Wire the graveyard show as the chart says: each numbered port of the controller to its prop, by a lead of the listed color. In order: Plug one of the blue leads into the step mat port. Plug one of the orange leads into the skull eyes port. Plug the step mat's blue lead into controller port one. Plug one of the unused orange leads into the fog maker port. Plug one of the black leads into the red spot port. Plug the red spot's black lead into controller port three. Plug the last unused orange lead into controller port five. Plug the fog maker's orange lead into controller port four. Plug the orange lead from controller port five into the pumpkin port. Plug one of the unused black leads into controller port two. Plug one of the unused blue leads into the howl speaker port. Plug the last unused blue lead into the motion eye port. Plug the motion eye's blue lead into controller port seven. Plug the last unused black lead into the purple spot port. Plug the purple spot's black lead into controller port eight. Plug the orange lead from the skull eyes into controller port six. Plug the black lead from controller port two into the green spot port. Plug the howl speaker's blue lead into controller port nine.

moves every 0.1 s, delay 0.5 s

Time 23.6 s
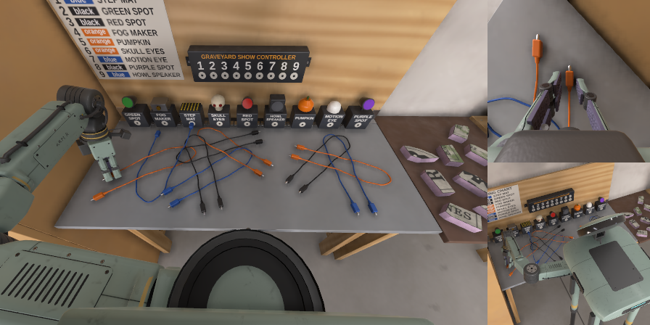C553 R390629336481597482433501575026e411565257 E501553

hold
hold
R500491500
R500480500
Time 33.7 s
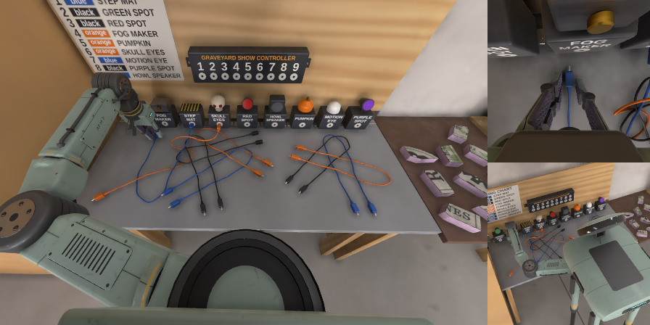C553 R414630381503597526600499491016e414580276 E501553

R500492500e500492500
R501481500
R504465499
R510454497500499500500e501474502
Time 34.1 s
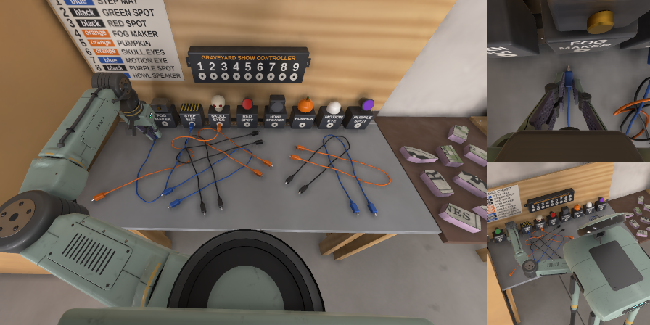C553 R414630381503597526600499491013e414580276 E501553

R521449495499498501500
R532448492499498501500
R543453489499498500500
R549460487499498499500e503476498
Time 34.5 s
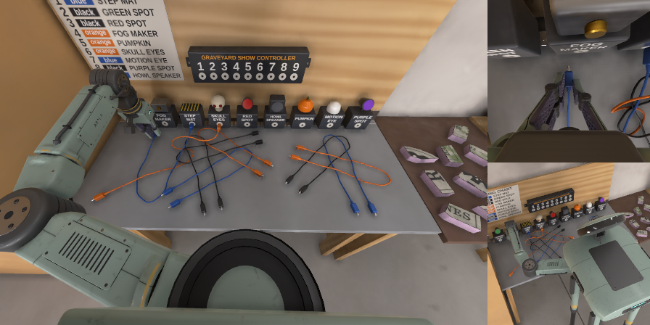C553 R414624381503597526600499491013e414576276 E501553

R551465487499498500500e504476499
R552465486500498500500e506476503
R554466487499498499500e509477508
R554467491e512476513
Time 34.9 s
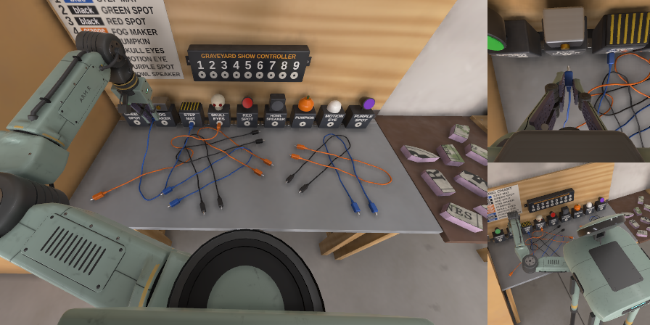C553 R425601379501597526600501494013e415563275 E501553

R547474506e516479523
R539482522500500500500
R522494532
R509502536
